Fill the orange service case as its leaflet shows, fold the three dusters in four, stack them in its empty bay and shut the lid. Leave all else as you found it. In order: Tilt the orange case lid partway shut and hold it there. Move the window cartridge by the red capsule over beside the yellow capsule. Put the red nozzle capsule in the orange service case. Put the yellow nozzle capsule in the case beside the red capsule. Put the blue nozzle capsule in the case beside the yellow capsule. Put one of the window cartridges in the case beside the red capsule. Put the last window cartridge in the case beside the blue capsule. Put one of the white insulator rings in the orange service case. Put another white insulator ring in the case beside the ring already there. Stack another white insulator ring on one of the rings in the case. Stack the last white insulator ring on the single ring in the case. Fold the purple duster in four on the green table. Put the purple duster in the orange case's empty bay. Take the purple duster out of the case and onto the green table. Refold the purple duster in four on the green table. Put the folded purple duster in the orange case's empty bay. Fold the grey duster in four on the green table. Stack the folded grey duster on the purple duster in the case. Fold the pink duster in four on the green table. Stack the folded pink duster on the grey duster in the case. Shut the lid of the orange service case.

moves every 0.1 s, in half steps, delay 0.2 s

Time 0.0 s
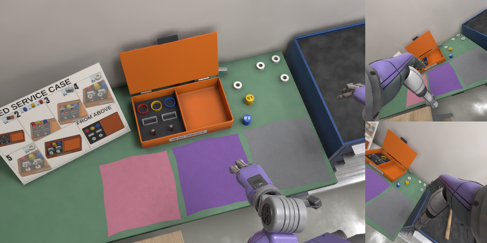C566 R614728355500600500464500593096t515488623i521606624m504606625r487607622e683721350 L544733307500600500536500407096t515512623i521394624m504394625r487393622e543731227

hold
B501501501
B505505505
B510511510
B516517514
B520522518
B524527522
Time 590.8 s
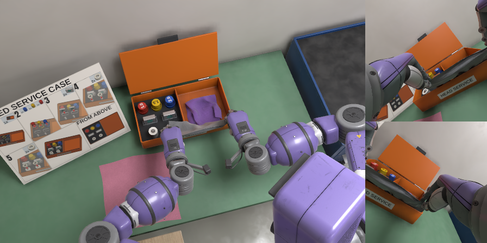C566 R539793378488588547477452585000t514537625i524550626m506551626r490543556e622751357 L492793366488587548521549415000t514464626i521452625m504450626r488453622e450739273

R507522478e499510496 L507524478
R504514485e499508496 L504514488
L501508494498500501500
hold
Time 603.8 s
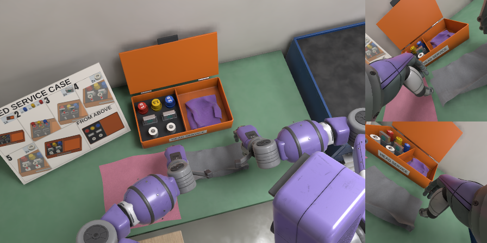C566 R550805363500600501475499597038t514521624i524574625m506574625r490540566e630752355 L496806347500600501524501403038t515480624i521427626m504426625r488426622e450733273

hold
hold
R497520500 L500520500500498500500
R496540501 L502540503500494500500e507518517
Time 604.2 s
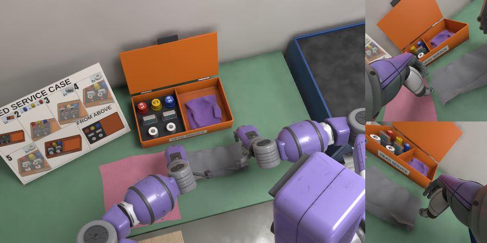C566 R550805363500600501475499597038t514521624i524574625m506574625r490540566e630752355 L496805347500600501524501403038t515480624i521427626m504426625r488426622e450733273

R496550501 L505552504500492500500e511524522
R495546503 L505546504500494500500
R497534502 L503536500500496500500
R499524498 L500524500
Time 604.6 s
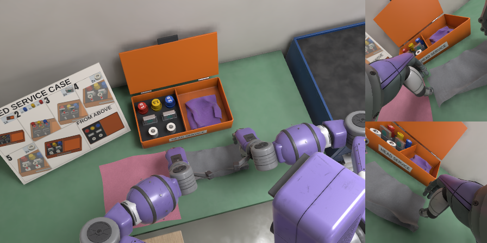C566 R549813363500600500475500597038t514521624i524574625m506574625r490540566e629757353 L497813348500600501528501404038t515480624i521427626m504426625r488426622e451738277

R500516500 L500516500
R500516500 L500516500
R500514500 L500514500
R500510500 L500510500
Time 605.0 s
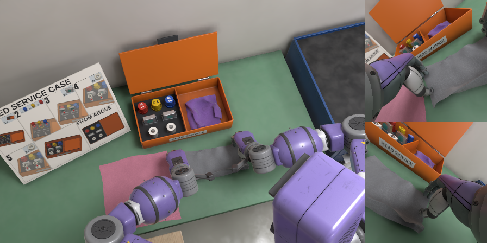C566 R548818363500600501475499597038t514521624i524574625m506574625r490540566e629759352 L497819348500600501529501404038t515480624i521427626m504426625r488426622e452741277

R500506500
Rt501500501
Rt501502500m500499500
Rt501507499i499497500m500497499r500500498
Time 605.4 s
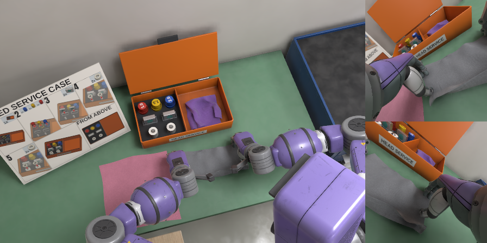C566 R548820363500600501475499597037t514521624i524574625m506573625r490540566e629759352 L497820348500600501529501404038t515480624i521427626m504426625r488426622e452741277

Rt501509499i499496500m500495499r500500497 Lt500497500i500503500m500503500r500503500
Rt501508499 Lt500495500i500506500m500505500r500505500
Rt501506499i500496500m500497500r500500497 Lm500505500r500505500
Rt501505499i500496500m500497500r500500497 Lt500495500i500506500m500505500r500505500
Rm500497500 Lt500496500i500506500m500505500r500505500
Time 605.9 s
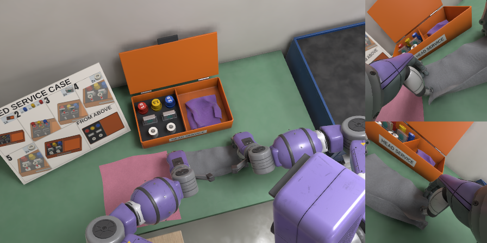C566 R548820363500600501475499597026t515529623i523570625m506569624r490540563e629760352 L497820348500600501529501404032t515477624i521430626m504430625r488430622e452741277

Rt500503500i500497500m500497500r500500497 Lt500496500i500506500m500505500r500505500
Rt500503500i500497500m500497500 Lt500496500i500506500m500505500r500505500
Rt500503500r500501497 Lt500496500i500506500m500505500r500505500
Rt500503500i500497500m500497500 Lt500496500i500506500m500505500r500505500
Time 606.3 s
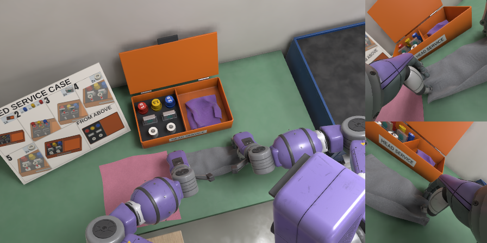C566 R548820363500600501475499597017t516533622i523566625m506565624r490540559e629760352 L497820348500600501529501404020t515473624i521438626m504437625r488436622e452741277

Rt500503499i500497499m500497499r500501498 Lt500495500i500507500m500505500r500505500
Rt500504499i500497499m500496499r500501498 Lt500495500i500507499m500505500r500505500
Ri500497499 Lt500494500i500503499m500506500r500505500
Ri500498500r499501499 Lt500494500m500506500r500505500
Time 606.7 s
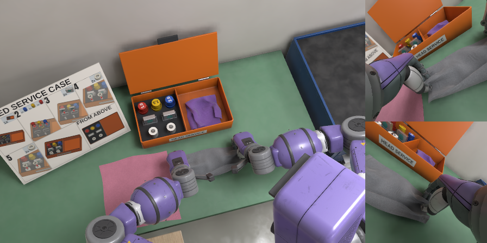C566 R548820363500600501475499597013t516535622i523563624m506563624r490541557e629760352 L497819348500600502529502404012t515470625i521442626m504442626r488442622e452741277

Rr499501500 Lt500493500m500506500r500505500
Ri500498500 Lt501494500m500506500r500505500
Rm500498500r500501500 Lt501493499m500506499r500506500
Lt500492499
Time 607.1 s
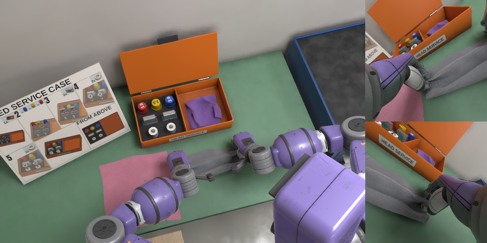C566 R548820363500600501475499597012t516535622i523562624m506562624r489543556e629760352 L497820348500600501529501404002t514464625i521444625m503449626r487448622e452741277

Lt500493498i500503499m501502499
Rt500504499m500497499 Lt501489496i500505498m501504498
Ri500498500 Lt501486495i500507498m501505498
hold
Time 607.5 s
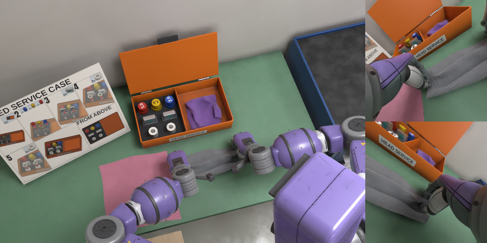C566 R548820363500600501475499597011t516536622i523562624m506561624r489543556e629760352 L497819348500600501529501404000t515462625i521444625m504450626r487453622e452741277

hold
Rt500503500i500498500 Li499506498
Rt500503500m500499500
hold
Rt501503499i499497499m500498500
Rt501503499
Rt501503499
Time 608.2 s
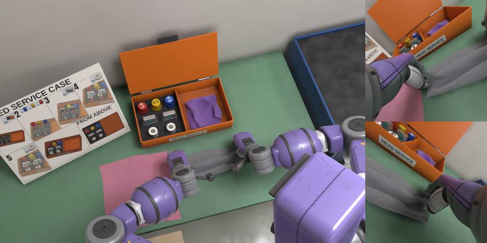C566 R548820363500600501475499597005t515539622i523560624m506558623r489543556e629760352 L497819348500600501529501404000t515462625i521446625m504451626r487453622e452741277

hold
Ri500498500
hold
Rm500499500
Rt500503500i500498500
hold
Ri500497500m500499500
Rt500504499i500497499m500498500
Ri500497499m500497499
Ri499497499
Rt500504498
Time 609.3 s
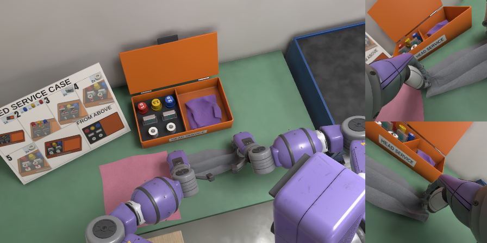C566 R548820363500600501475499597002t516541623i523557624m506557624r489543556e629760352 L497819348500600501529501404000t515462625i521446625m504451626r487453622e452741277

hold
hold
hold
Rt501504499
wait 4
Rt501509497i500496499m499496499 Lt501482494i500508497m501506497
Rt501510497m499495499 Lt501481493
Rm500495498 Li499509497
Ri499495499m500495498 Lt501481493
Rt501510496m500494497
hold
Rt501511496i499495498
hold
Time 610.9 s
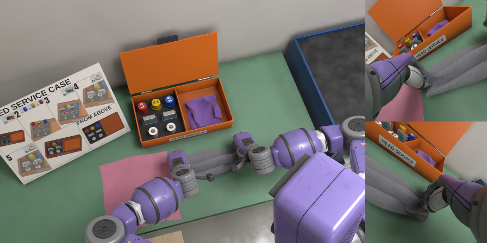C566 R548820363500600501475499597000t515541623i523556625m506556624r489543556e629760352 L497819348500600501529501404000t516461625i520446626m504450626r487453622e452741277

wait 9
R502492499e499490506 L500496497500502500500
R502480499 L500484497500506500500
R500472497 L500474497501506502500
R501470494503500500500i499494498 L502470496501504502500
R503470493 L503472493500504500500
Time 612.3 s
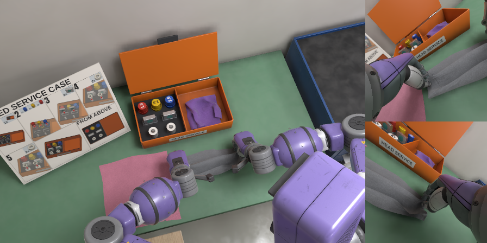C566 R549816363500600501475499597000t515541623i523556625m506555624r489543556e629758353 L497816348499600502526502403000t516460625i520446626m504450626r487453622e451740276

R503472493 L503472493502504499500e494480492
R501474492502500499500 L501474494503502500500
R503474490503500500500 L501474492
R502472489 L503472493
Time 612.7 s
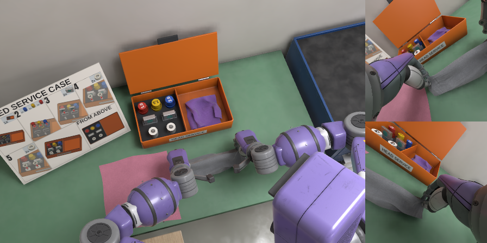C566 R549810361500600503475497597000t515541623i523556625m506555624r489543556e629756354 L498810346499600503524503403000t516460625i520446626m504450626r487453622e450736274

R503472490 L504472492503500500500
R503474490503500500500 L501474492
R503474490e496486505 L501474492503500500500
R502474489e496484505 L503472493
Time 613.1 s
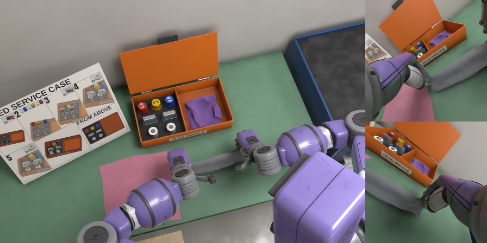C566 R550804359499600504475496597000t515541623i523556625m506555624r489543556e629754354 L498805345499600505524505403000t516460625i520446626m504450626r487453622e449734272

R502474489502500499500 L503474493
R503474490503500500500 L503474493503500500500
R501476492 L501476492
R501484494 L501484494
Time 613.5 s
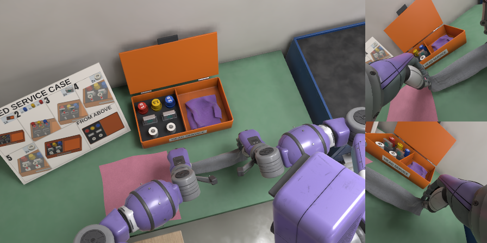C566 R550798357499600506475494597000t515541623i523556625m506555624r489543556e628751355 L499798343498600507524507403000t516460625i520446626m504450626r487453622e448731270

hold
hold
L500500500
hold
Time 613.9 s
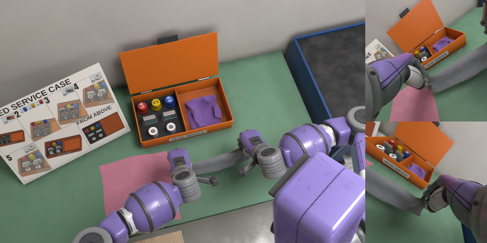C566 R550797356499600506476494597000t515541623i523556625m506555624r489543556e628751356 L499797343498600507524507403000t516460625i520446626m504450626r487453622e448731269

hold
hold
R500500500
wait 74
Ri499503500
hold
Ri499503500
Ri499503500
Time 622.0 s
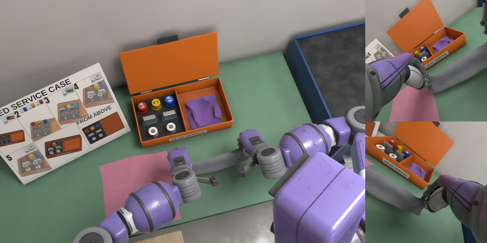C566 R550797356499600506475494597000t516542622i523559625m506555624r489543556e628751356 L499797343498600507524507403000t516460625i520446626m504450626r487453622e448731269

Ri499503500
Ri499503500
Ri499503500
Ri499503500
